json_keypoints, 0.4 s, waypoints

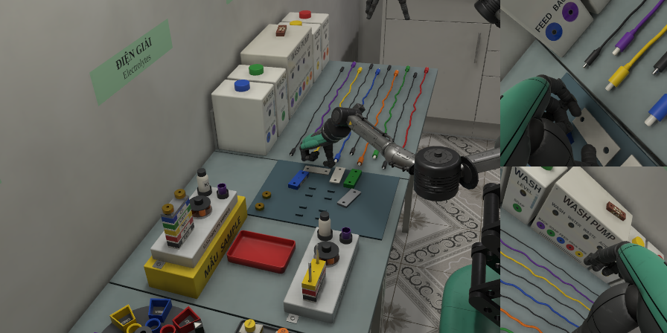R 518 -297 339, 0 0 -100, 100 0 0, 96, tips 15 -12 123, 21 106 124, 4 106 125, -13 107 122, -28 104 102. L 641 128 30, 0 1 -100, -95 31 1, 23, tips 16 -20 107, 17 -71 107, 6 -43 73, -10 -40 65, -21 -39 59. Base. Camera 292 1412 929, 34 -76 -56, -93 -35 -8
{"right": {"points": [518.3, -297.3, 458.9, 460.2, -297.2, 338.9, 576.2, -297.3, 338.8], "thumb": [15.0, -12.0, 123.1], "index": [21.1, 105.6, 124.2], "middle": [4.0, 106.3, 125.3], "ring": [-12.5, 106.7, 121.6], "little": [-28.1, 104.4, 102.2]}, "left": {"points": [641.2, 127.2, 149.8, 620.5, 134.5, 30.0, 660.9, 121.2, 29.7], "thumb": [16.2, -19.8, 106.8], "index": [16.8, -71.4, 107.1], "middle": [6.2, -43.3, 73.4], "ring": [-9.9, -40.3, 65.5], "little": [-21.0, -39.0, 59.1]}, "base": [0.0, 0.0, 0.000]}

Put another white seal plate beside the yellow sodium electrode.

{"right": {"points": [518.2, -297.6, 459.1, 460.1, -297.6, 339.2, 576.1, -297.6, 339.1]}, "left": {"points": [645.0, 128.3, 148.5, 632.0, 144.8, 28.5, 656.6, 111.7, 28.4], "thumb": [16.4, -20.7, 106.5], "index": [16.8, -70.2, 106.9], "middle": [6.2, -43.3, 71.9], "ring": [-10.5, -40.4, 64.2], "little": [-21.4, -38.9, 58.4]}, "base": [-0.1, 0.0, 0.000]}
